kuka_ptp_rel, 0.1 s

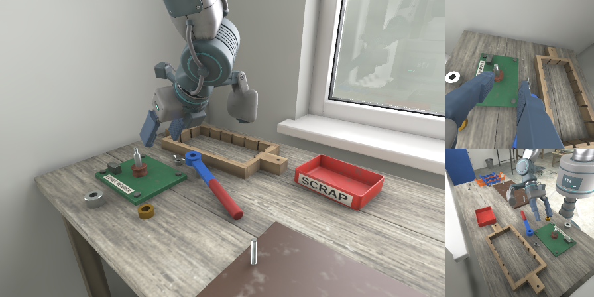R joints 10 54 94 76 41 47, 699 46 117, 36 59 -72, 85 -52 0, 47. Torso joints 244. Camera 226 -277 333, 84 36 -42, 38 -92 -3

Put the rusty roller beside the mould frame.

PTP_REL {A1 -1.90, A2 0.02, A3 -0.60, A4 -1.90, A5 -0.60, A6 2.04}
